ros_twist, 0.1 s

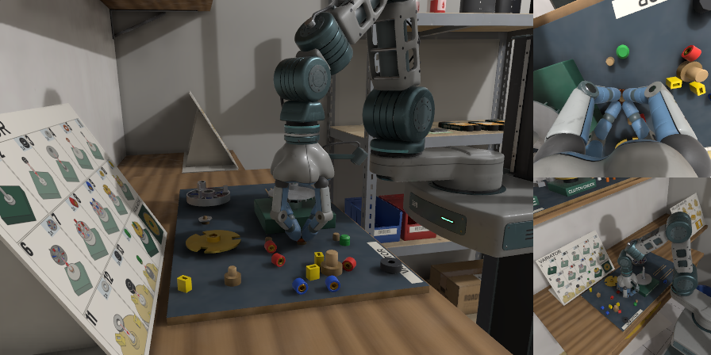R 482 100 896, 0 0 -100, 90 43 0, 11, tips 0 -16 155, 15 0 155, 0 14 155, -15 0 155. Base. Camera 693 725 1154, -23 -94 -24, -97 24 -2

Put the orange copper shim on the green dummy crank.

twist: {linear: {x: 0.000, y: 0.000, z: 0.000}, angular: {x: 0.00, y: 0.00, z: 0.00}}
gripper: {position: 0.000}
thumb: {thumb_x: 0.000, thumb_y: 0.005, thumb_z: -0.010}
index: {index_x: -0.010, index_y: 0.000, index_z: -0.009}
middle: {middle_x: 0.000, middle_y: -0.015, middle_z: -0.015}
ring: {ring_x: 0.010, ring_y: 0.000, ring_z: -0.010}
cmd_vel: {linear: {x: 0.000, y: 0.000}, angular: {z: 0.00}}
